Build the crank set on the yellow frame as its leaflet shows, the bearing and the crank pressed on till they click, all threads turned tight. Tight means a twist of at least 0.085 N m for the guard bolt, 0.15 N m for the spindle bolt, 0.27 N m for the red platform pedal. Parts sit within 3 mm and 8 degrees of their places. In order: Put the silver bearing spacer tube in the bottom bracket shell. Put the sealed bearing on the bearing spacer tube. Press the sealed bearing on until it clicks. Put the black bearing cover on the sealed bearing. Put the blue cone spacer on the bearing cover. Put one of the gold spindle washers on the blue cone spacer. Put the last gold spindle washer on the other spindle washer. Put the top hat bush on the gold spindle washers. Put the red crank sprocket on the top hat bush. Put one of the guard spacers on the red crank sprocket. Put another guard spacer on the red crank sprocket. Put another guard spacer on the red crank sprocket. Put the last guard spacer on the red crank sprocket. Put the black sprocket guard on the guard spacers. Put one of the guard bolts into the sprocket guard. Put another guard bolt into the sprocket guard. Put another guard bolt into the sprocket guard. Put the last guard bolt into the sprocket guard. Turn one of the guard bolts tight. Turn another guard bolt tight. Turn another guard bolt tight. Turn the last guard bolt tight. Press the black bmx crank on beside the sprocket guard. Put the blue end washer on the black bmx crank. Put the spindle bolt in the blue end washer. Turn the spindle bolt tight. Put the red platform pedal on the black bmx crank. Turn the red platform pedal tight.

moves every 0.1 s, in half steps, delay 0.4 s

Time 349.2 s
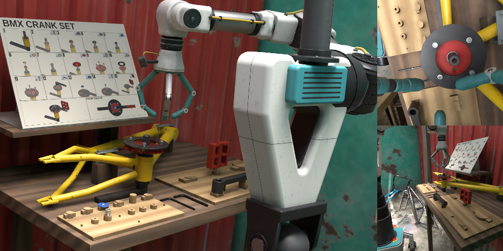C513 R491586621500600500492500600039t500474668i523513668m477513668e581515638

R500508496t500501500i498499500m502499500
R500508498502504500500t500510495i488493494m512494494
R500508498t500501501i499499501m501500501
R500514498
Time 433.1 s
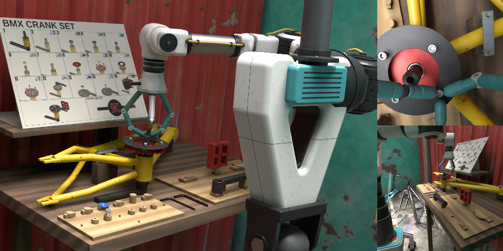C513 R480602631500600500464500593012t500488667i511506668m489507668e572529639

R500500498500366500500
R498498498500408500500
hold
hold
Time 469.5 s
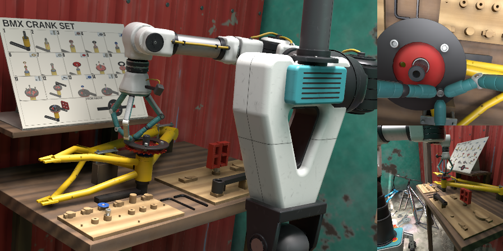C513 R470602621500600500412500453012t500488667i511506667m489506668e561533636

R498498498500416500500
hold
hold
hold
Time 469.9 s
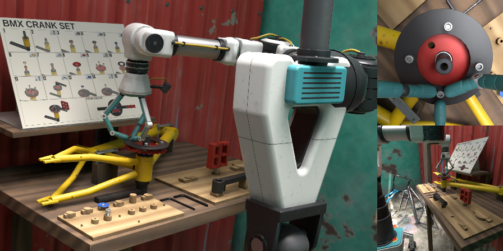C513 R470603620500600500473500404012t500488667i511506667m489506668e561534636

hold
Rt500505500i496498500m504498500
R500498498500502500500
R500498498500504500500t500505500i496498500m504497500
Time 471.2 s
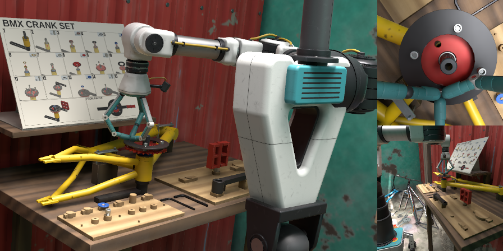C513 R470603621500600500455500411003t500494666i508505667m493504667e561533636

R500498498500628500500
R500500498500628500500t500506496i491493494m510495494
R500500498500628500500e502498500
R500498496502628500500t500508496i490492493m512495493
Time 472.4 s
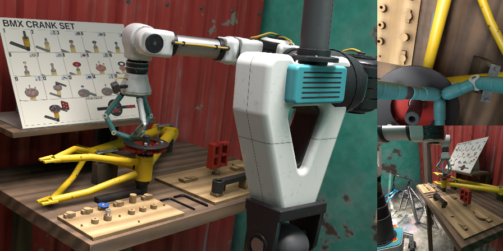C513 R470603621500600500474500596002t500494666i507505667m493504667e561532636

hold
Rt500504498i494495496m507498496
R500498496500498500500t500501499i498498499m503499499
R500498496500490500500t500499500i500501500m499500500
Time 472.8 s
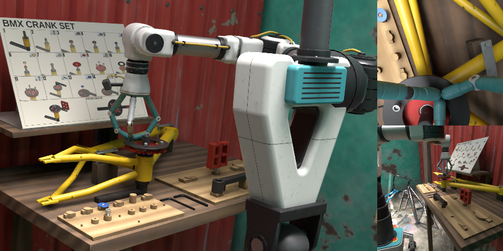C513 R471603620500600500501500600002t500494666i507505667m493504667e561532636

R500500498500452500500i501501500m499501500
R500500498500412500500t500498500i502501500m498501500
R500498498500384500500t500497500i503501500m497502500e500500500
R500496498502374500500t500496500i502501500
R500494498502372500500
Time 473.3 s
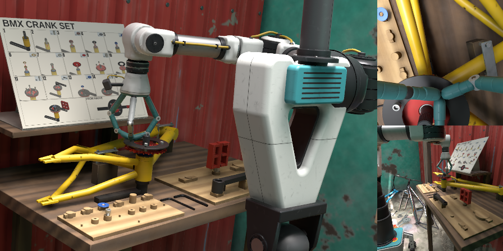C513 R471603620500600500491500600003t500493666i507505667m492504667e561532636

R500494498500370500500t500498501
R498494498500372498500i501500500e500500500
R498496498500372500500t500499501
R498496496500372500500
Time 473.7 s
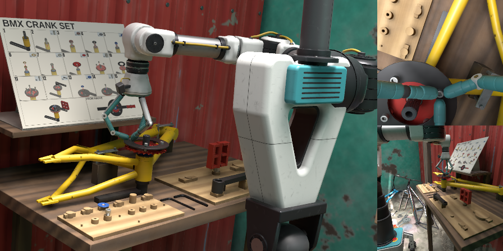C513 R471602621500600500432500574010t500490666i510506667m490506667e561532636

R500498496500370500500
R500500498500370500500e500502500
R500502498502370500500
R500500498502372500500
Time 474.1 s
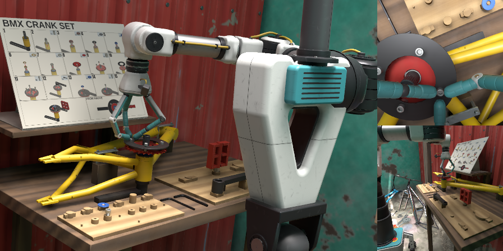C513 R470602621500600500400500502011t500488667i511507667m489506667e561532636

R500502496500372500500
R498500496500372498500e496502498
R498500496500378500500
R500498496502416500500
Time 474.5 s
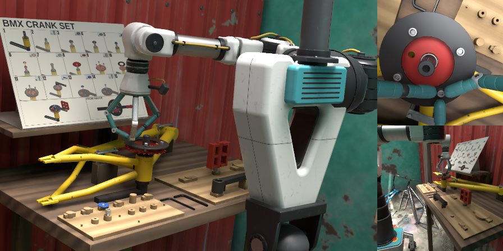C513 R470602621500600500430500429011t500488667i511507667m489506667e561533637

R502498496500458500500
hold
hold
hold
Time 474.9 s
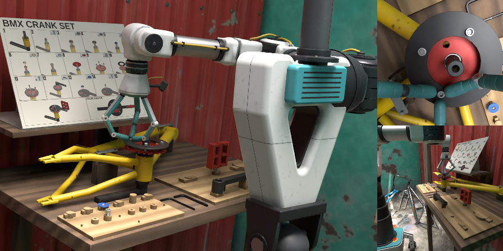C513 R470603620500600500504500400011t500488667i511507667m489506667e561534636

R500498498502502500500t500502500i498499500m502499500
R500498498502504500500t500504500i496497500m504498500
Rt500504500m504498500
R498496498500504500500t500504500i496497500m504498500
R498498498500504500500t500500501i499500500m501500500
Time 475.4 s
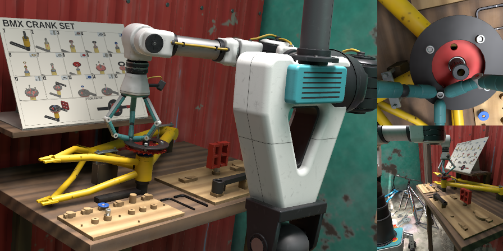C513 R470603620500600500510500400011t500489667i510506667m490505667e561534636

R500498498500504500500t500503498i495498497m505498497
R500500496500504500500
R500498498500504500500t500504498i494497497m506497497
R500498498500504500500i493496496m507496496
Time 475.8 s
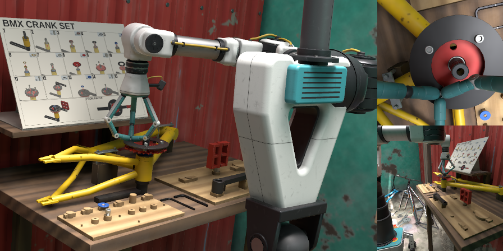C513 R470603621500600500508500400003t500493667i508504668m493504668e561534636

R500498498500504500500t500504498i492496496m508496496
R500498498500504500500t500505497i491495495m508495495
R500498498500504500500m509495495
R500500498500504500500t500506496i490495494m510494494
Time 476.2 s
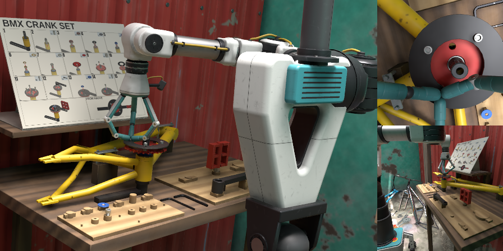C513 R470603621500600500505500400002t500494666i507504668m493504668e560534636

R500500496500504500500
R500498496500504500500t500507496i488494493m511494493
Rt500508495m512493492
R500498498500504500500t500509495i487493492
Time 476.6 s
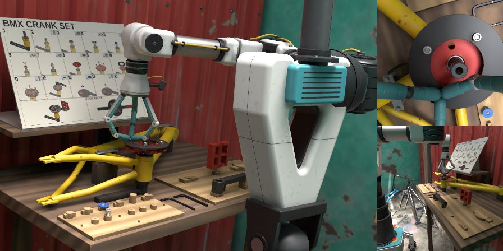C513 R470603621500600500502500400002t500494666i507504668m493504668e561534636

Ri486493491m513492491
R500500498500504500500
R500500496502508500500t500510494i485492490m515491490
R500498498502530500500
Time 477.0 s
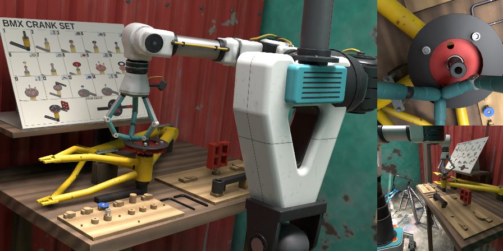C513 R470603621500600500500500400002t500494666i507504667m493504667e561534636

R500498498500554500500t500511493i483491489m516491489e504496502
R500498498500570500500
R500498498500574500500t500513492i482491488m517490488
R500498498500576500500i481490487m518489487
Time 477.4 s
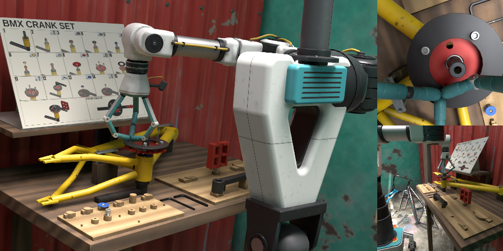C513 R470603621500600501493501400002t500494666i508504667m493504667e560534636

R500498496500576500500
R500498496500576500500t500514491i480489486m519488486
R500500496500574500500e502498500
R500500496500562500500t500515490i478489485m521488485
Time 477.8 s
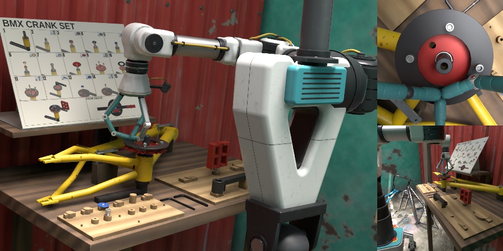C513 R470603621500600500450500413002t500494666i508504667m493504667e561534636

R500498496502550500500
R500498496502542500500
R500498496500538500500
R500498496500538500500
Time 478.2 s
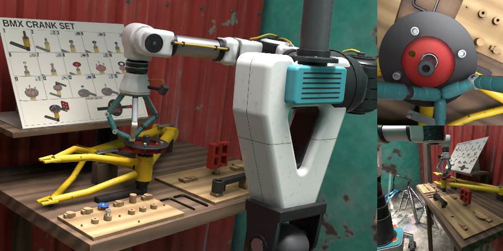C513 R470603621500600500420500441002t500494666i508504667m493504667e561534636

R500498496500536502500
R500498496500530500500
R500498496500522500500
R500498496500516500500
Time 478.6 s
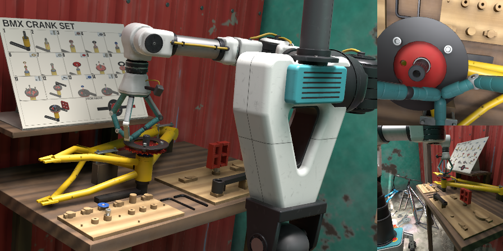C513 R470603621500600500406500467002t500494666i508504667m493504667e560533636

R500498496502514500500i477489484m521487485
R502498496502512500500
R500498496500498500500
hold
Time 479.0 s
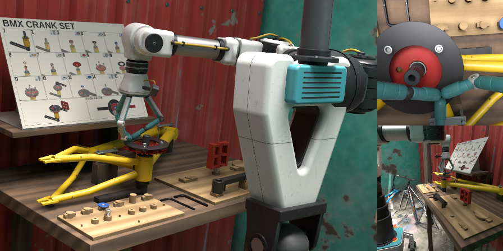C513 R470603621500600500402500482002t500494666i508504667m493504667e561534636

hold
hold
hold
Rt500513491i480490486m518489487
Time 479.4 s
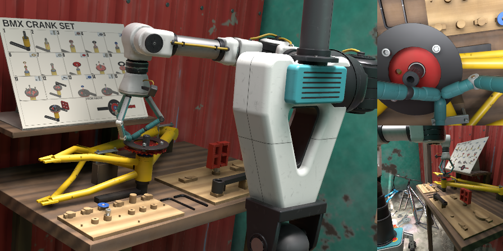C513 R470603621500600500401500484002t500494666i507504667m493504667e561534636

Rt500506496i491496495m508495495
Rt500499500i500500501m500500501
Ri501501500m499500500
Rt500498500i502501500m498501500
R500498498t500497500i503502500
Rt500496500i503502500m497502500
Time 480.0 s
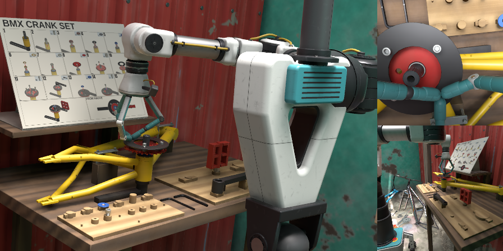C513 R470603621500600500401500483002t500494666i507504668m493504667e561534636

hold
Rt500498501
hold
Rt500499501
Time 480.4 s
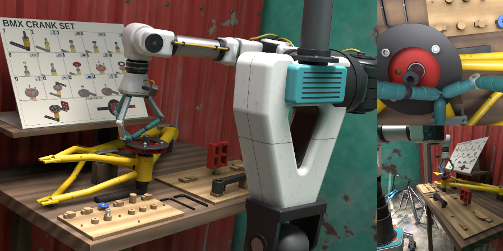C513 R470603621500600500401500483007t500491666i510505668m491505668e561534636

R500492498t500499501
R500482498
R500472498
R500468496
R502474494500480500500
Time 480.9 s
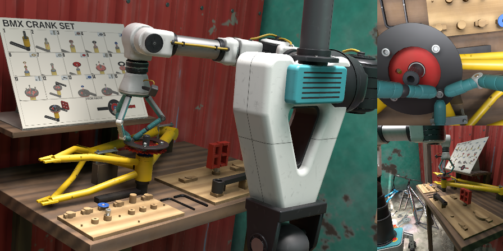C513 R470602621500600500401500483012t500488667i511506668m489506667e561534636

R504484492500452500500
R506492492500422500500
R509496489500400500500e510500503
R513496485502388500500e510498503
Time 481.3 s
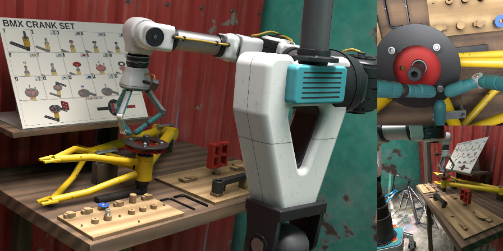C513 R470598621500600500402500483012t500488667i511506668m489506667e561532636

R515496481502384500500e512500503
R517494479500384500500e512504503
R517496481500384498500e512506503
R517496481500384498500e510506503
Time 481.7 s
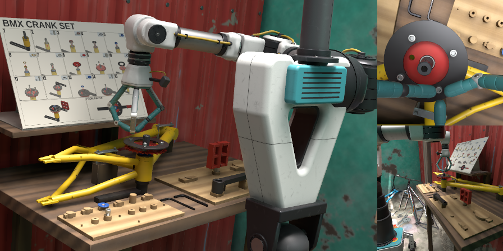C513 R472597620500600500422500438012t500488667i511506668m489506667e561532637

R517498481500384500500e510506503
R517498479500382500500e516506505
R517498481500382500500e512506503
R517498479500382500500e512506503
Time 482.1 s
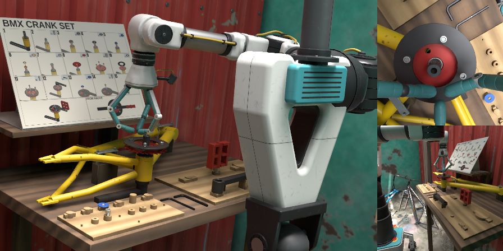C513 R475596616500600500493500400012t500488667i511506668m489506667e564532637

R517498481500384500500e512506503
R515500483500384500500e512508503
R513500485500384500500e508508502
R509498487500394500500e508506502
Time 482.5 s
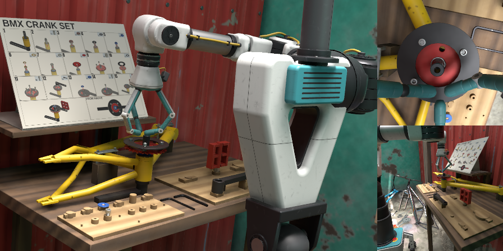C513 R478596613500600500562500421012t500488667i511506668m489506667e566533638

R506498492500410500500
R502504494500440500500
R500510496
R500508496
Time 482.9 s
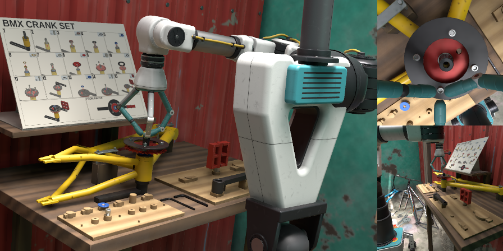C513 R481597611500600500598500481012t500488667i511506668m489506667e568534638

hold
hold
R500504498
R498510496
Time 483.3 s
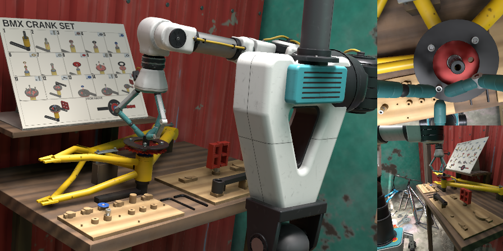C513 R481598611500600500600500508012t500488667i511506668m489506667e568535638

R498514496
R496514496502500500500
R498512496
R498508498
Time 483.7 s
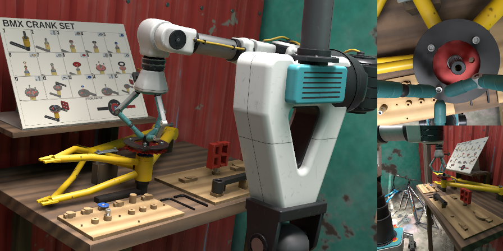C513 R481599611500600500600500507012t500488667i511506668m489506667e568535638

hold
R500500498
hold
hold
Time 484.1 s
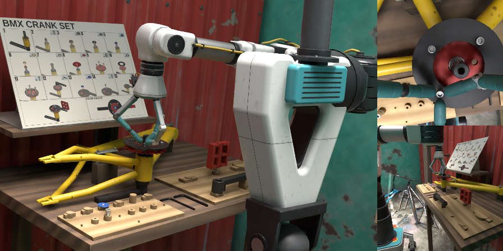C513 R481601610500600500600500507012t500488667i511506668m489506667e567536638

Rt500505500i495497500m504498500
R500498496500502500500
R500498496500504500500t500505500i495497500m504498500
R500498496500512500500t500500499i499500499m501500499
R500498498500546500500t500503497i495497496m505497496
R502500498500588500500t500503498
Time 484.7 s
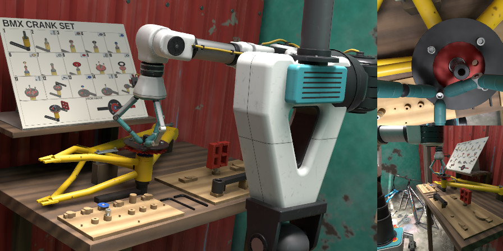C513 R481602611500600501600500507007t500491667i509505668m491505667e568537638

R502498498500616500500t500503499e506498502
R502500498500626500500t500503499i494497497m505497497
R502498498500626500500t500504499m506496497
R502500498500626500500t500505498i493496496m507496496
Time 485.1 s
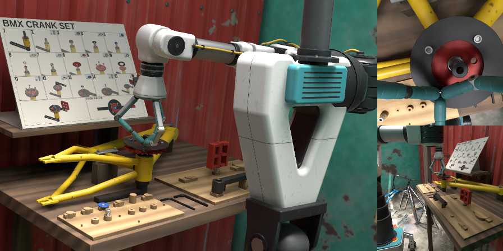C513 R481602610500600500600500497003t500493666i507504667m492504667e568537638

R502500498500628500500e506498502
R500500498500628500500t500506497i491495495m508494495
R500500498500628500500i490495494m509494494
R500500498500628500500
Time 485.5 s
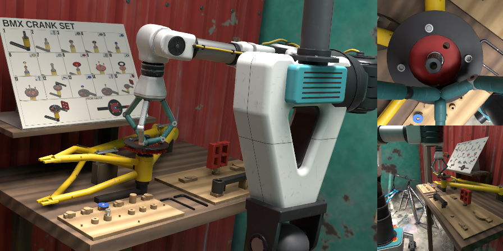C513 R481602610500600500571500430002t500494666i507503667m492505667e568537638

R500500500500628500500t500507496i489494493m511493493e506498502
R500500500500628500500
R500500500500628500500t500508495i488493492m512492492
R500500498500628500500
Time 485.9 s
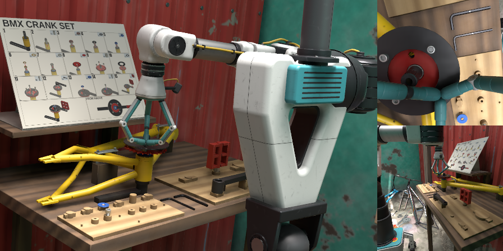C513 R481602610500600500489500401002t500494666i507504667m493505667e568537638

R500500498500626500500e506500502
R502500498500620500500
R502498498500582500500
R500500498500542500500
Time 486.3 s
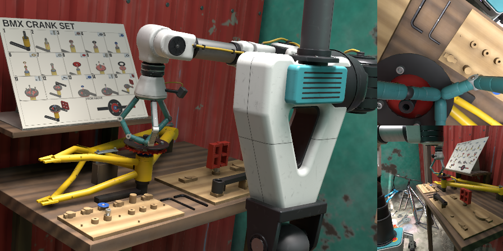C513 R481602611500600501427500431002t500494666i507504667m493505667e568536638

hold
hold
R500498498
Rt500506497i491495495m509494495
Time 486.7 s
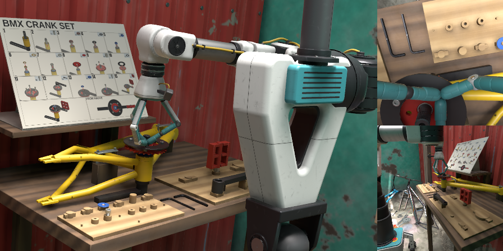C513 R481602611500600500400500496002t500494666i507504667m493505667e568536638

R500498498500498500500t500502499i497498499m503498499
R500500498500490500500t500499500i501500500m499500500
R500500498500452500500t500498500i501501500m499501500
R500500498500410500500t500498500i502501500m498501500
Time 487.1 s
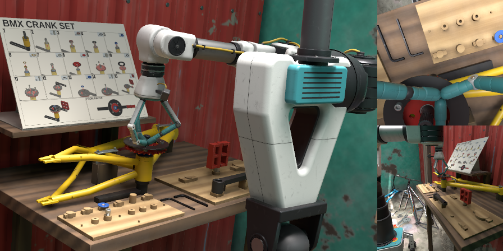C513 R481602611500600500400500502002t500494666i507504667m493505667e568536638

R498498498500382500500t500497500i503502500m497502500e500500500
R498498496500374500500t500497500m498501500
R498498496500372500500
R500498496500372500500t500499501
